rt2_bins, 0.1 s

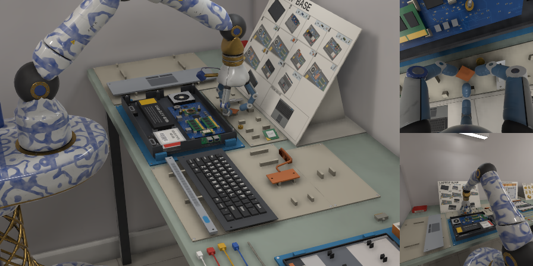R 592 -20 0, 0 1 -100, 71 70 0, 37, tips 0 -27 132, 23 13 133, -23 13 132. Base. Camera -65 -1623 832, 29 84 -46, 94 -34 -3

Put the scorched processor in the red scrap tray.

0 128 128 130 128 128 128 189 128 128 128 128 128 128 128 128 128 128 128 128
